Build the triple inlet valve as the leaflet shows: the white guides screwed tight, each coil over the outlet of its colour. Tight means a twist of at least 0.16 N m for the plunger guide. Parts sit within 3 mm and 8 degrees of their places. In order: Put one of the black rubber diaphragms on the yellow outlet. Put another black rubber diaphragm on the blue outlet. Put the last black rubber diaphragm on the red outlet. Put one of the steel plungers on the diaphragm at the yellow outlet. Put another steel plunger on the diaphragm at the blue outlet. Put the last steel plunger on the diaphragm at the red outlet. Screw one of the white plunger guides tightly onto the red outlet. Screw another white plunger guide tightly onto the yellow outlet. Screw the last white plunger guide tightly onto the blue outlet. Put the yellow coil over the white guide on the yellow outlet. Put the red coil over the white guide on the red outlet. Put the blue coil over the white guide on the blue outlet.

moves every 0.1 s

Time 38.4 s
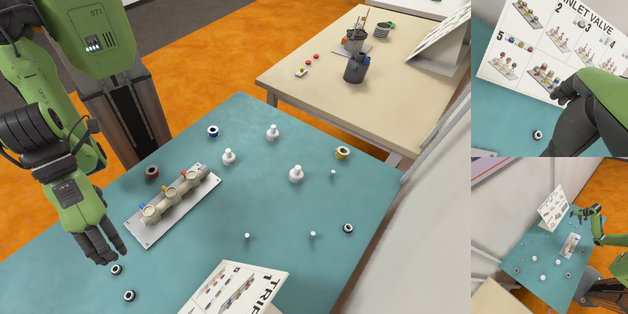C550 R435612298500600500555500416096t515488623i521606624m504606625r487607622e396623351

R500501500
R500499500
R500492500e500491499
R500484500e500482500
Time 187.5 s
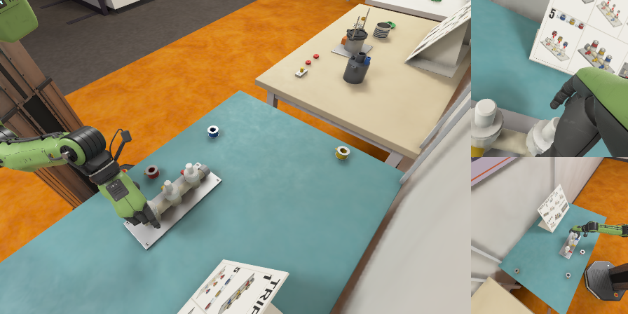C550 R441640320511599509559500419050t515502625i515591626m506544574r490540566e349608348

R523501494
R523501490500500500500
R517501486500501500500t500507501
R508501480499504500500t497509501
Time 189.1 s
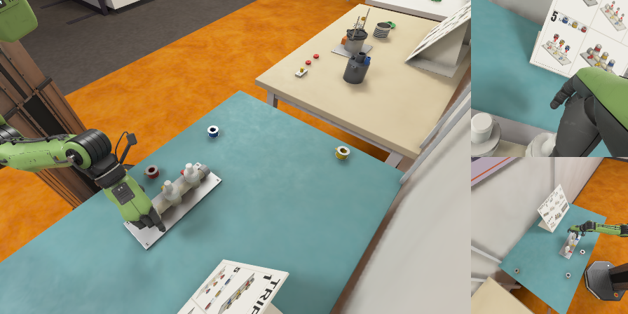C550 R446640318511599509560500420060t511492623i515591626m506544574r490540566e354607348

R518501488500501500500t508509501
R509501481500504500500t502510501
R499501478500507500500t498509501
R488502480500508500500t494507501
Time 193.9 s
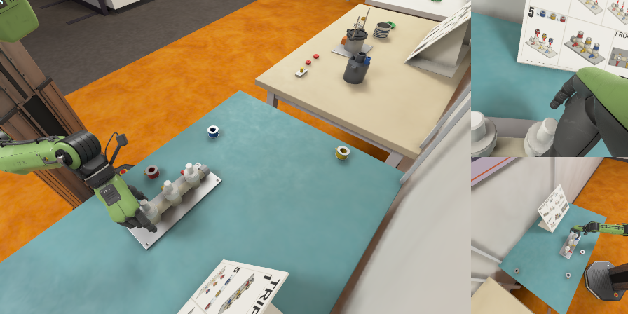C550 R440641320525596513546500411053t517500624i515591626m506544574r490540566e344608347

R495501509
R497501507500499499500t498502501
R499502504
Rt499501500
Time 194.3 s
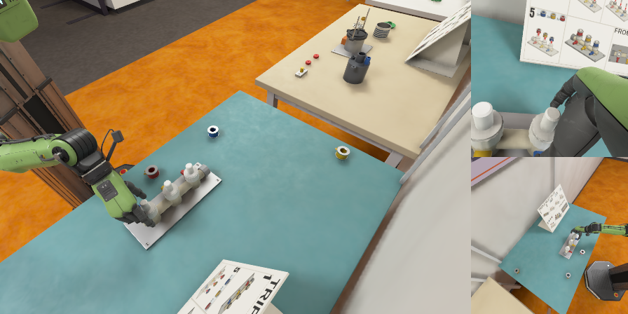C550 R439641322527595514546500411051t515502625i515591626m506544574r490540566e341609348

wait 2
Rt500501500i500497500
Rt500503500
Ri500497500
Ri500497500
Rt500502500i500497500
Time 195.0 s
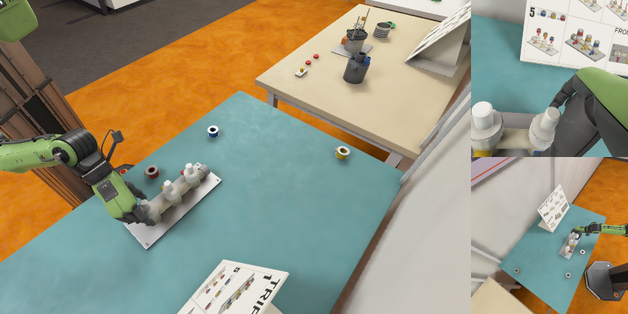C550 R439641322527595514546500411046t515505625i515587626m506544574r490540566e341609348

Rt500502500i500497500
Rt500502500i500496500
Rt500502500
Rt500502500i500496500
Rt500502500i500496500
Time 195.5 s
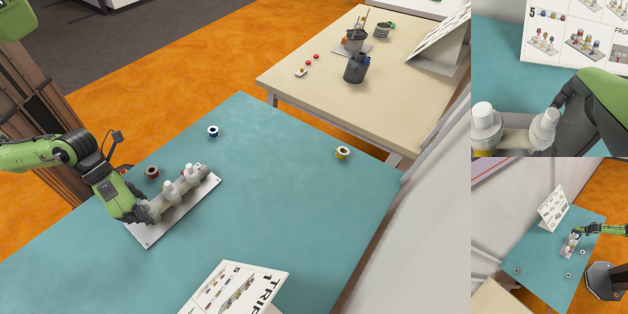C550 R439641322527595514546500411040t515508625i515581626m506544574r490540566e341609348

Rt500502500i500496500
Rt500503500i500495500
Ri500495500
Rt500503500i500494500
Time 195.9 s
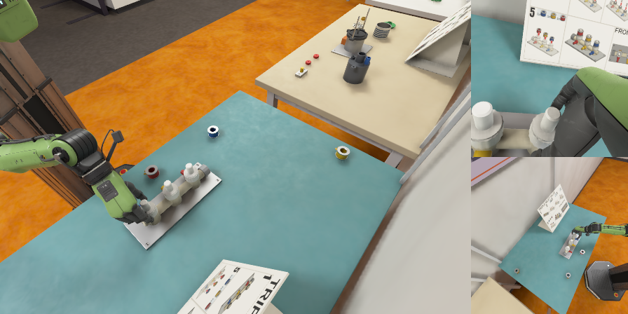C550 R439641322527595514546500411034t515511625i515575626m506544574r490540566e341609348

Rt500503500i500494500
Rt500504500i500494500
Rt500505500i500498500
Rt500505499
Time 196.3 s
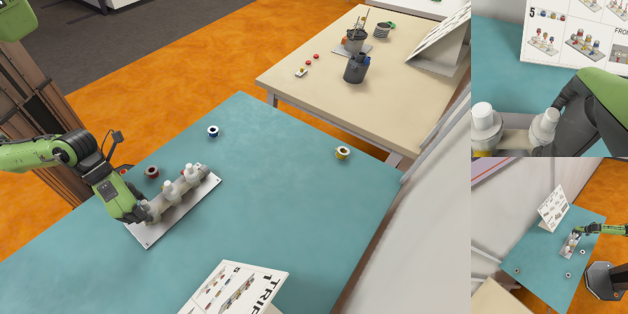C550 R439641322527595514546500411028t515515625i515572626m506544574r490540566e341609348

Rt500505499
Rt500505500
Rt500504500
Rt500501500i500495499
Rt501504499i501490498m500500499r500500499
Rt501509498i502486497m500500497r500500497
Rt501511498i502486497
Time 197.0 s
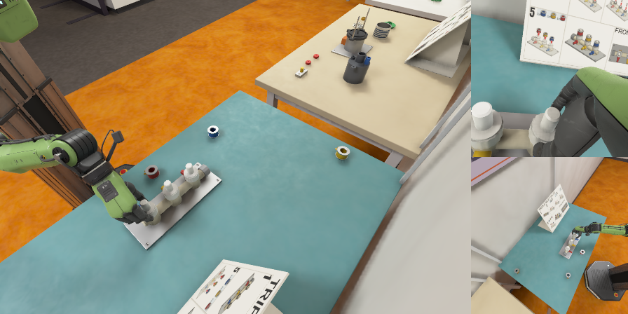C550 R439641322527595514546500411023t515520624i515571626m506544573r490540565e341609348

Rm500500497r500500497
Rm500500497r500500497
Rm500500497r500500497
Rm500500497r500500497
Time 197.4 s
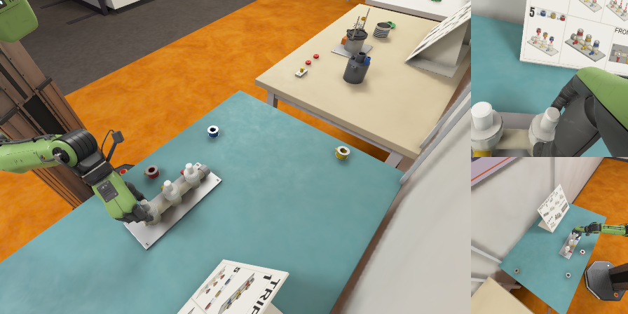C550 R439641322527595514546500411022t515520624i515571626m506544569r490540561e341609348

hold
Rm500500497r500501497
hold
Rm500500497
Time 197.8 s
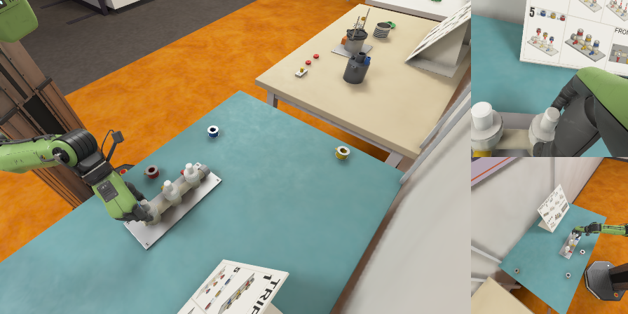C550 R439641322527595514546500411022t515520624i515571626m507544565r490541557e341609348

Rr500501499
hold
Rm500501499r499502499
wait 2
Rt501506499i501494499m500499502r500499501
Rt500496500i500504500m500499503r501499502
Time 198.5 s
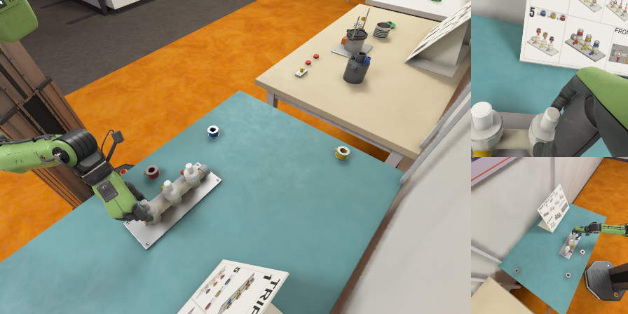C550 R439641322527595514546500411023t515520624i515572626m507544564r489543556e341609348

Rt498495500i502505500r501499503
Rt491497500i508502500m500500502
Rt485502500i515497500m500500502r500499502
Rt482507500i517493500m500500502r500499502
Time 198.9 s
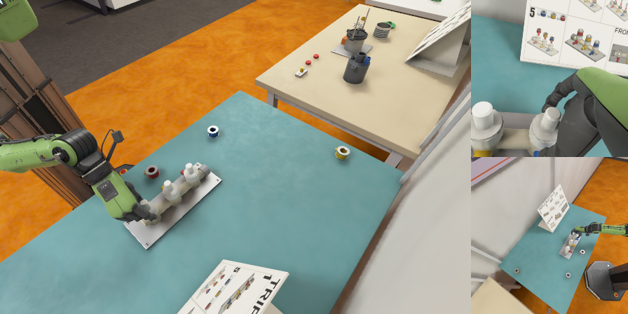C550 R439641322527595514546500411027t506516624i524574626m506544567r490542559e341609348

Rt488509500i511492500m500500502
Rt497511500i502491499
Rt506513500i495488498m500500501r500500501
Rt509513499i492486497m500500501
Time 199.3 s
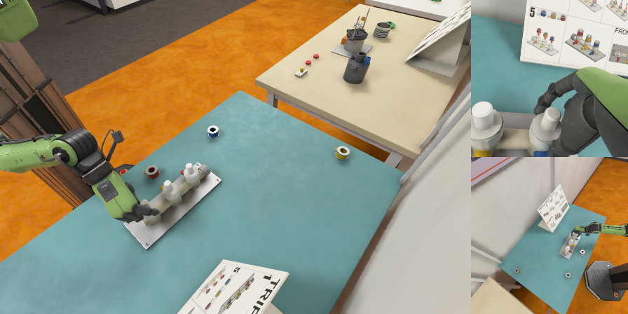C550 R439641322527595514546500411012t496527624i534565626m506544569r490541561e341609348

Rt511508500i493489497
Rt512508500i493490497r500500501
Rt513507500i492490497
Rt514508499i491491497m500500501
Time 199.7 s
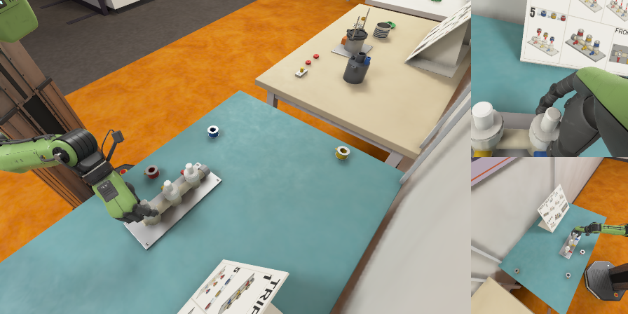C550 R439641322527595514547500412015t499525624i531566626m506544569r490541562e341609348

Rt515508498i490491496
Rt516509498i489490497
Rt517510498i490489497
Rt516511498i493488497
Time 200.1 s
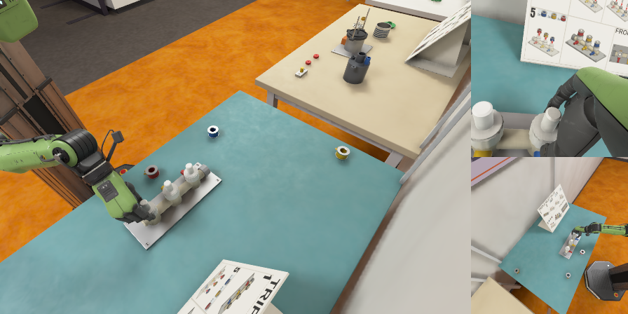C550 R439641322527595514547500412021t508522624i519571626m506544570r490541562e341609348

Rt513512497i496487497
Rt508498500i496501500
Rt507495500i497504500
Rt505495500
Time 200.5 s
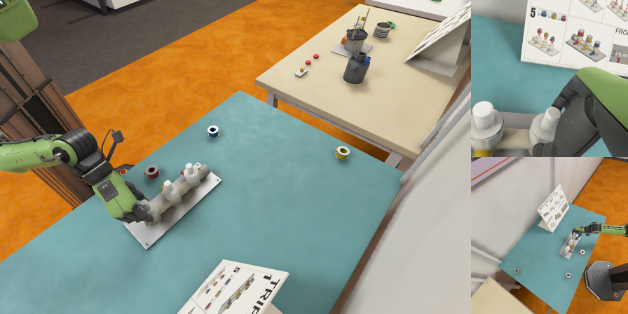C550 R439641322527595514547500412026t516518624i514574626m506544570r490541562e341609348

Rt496497500i505502499
Rt486501500i513499500
Rt480506500i518494500
Rt483508500i516492500
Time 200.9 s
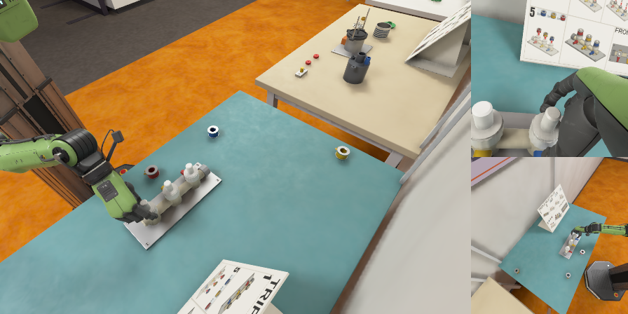C550 R439641322527595514546500411023t499519624i530571626m506544570r490541562e341609348

Rt493510500i507491499
Rt503512500i498489499
Rt509514500i493487498
Rt511509500i493489497
Rt511508500i493490497
